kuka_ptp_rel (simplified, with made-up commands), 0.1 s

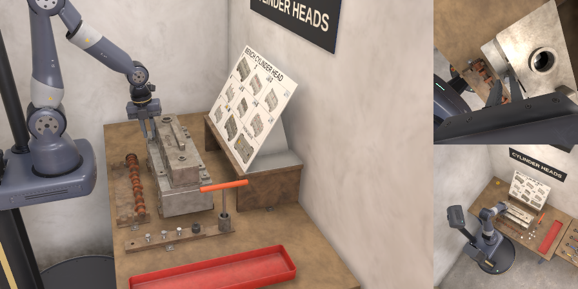R joints -5 16 118 -1 41 -71, 375 27 136, 10 0 -100, 97 -23 9, 18. Torso joints 545. Base. Camera 261 -1239 793, 24 84 -49, 96 -28 -1

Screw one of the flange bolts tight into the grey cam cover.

PTP_REL {A1 0.08, A2 0.24, A3 -0.05, A4 0.29, A5 -0.14, A6 -12.68}
